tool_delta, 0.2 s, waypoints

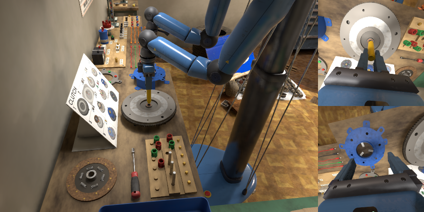R -35 542 1154, 0 100 0, 10 0 -99, 94. L -42 555 848, 0 100 -1, 13 -1 -99, 21. Base. Camera 742, 1 63 78, 100 -1 0

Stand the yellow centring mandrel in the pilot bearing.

R500501500 L499497506501500499490 B500500500
